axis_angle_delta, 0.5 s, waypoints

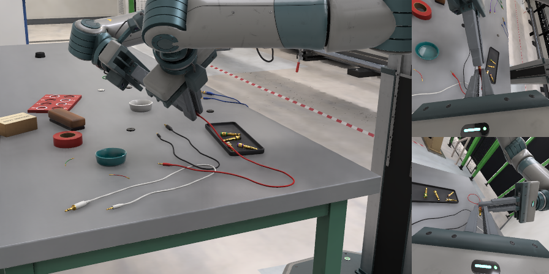R 662 129 116, -47 80 -37, 60 60 53, 14. L 648 164 106, -41 -57 -71, -78 -18 60, 7. Base. Camera 1053 1083 387, -40 -86 -32, -91 42 1

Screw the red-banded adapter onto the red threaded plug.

right position: -0.1 0.0 0.0; rotation: -0.42 -0.52 -0.74 0.2; gripper: 0.8
left position: 0.0 0.0 0.0; gripper: 0.0
base: 0.0 0.0 0.0
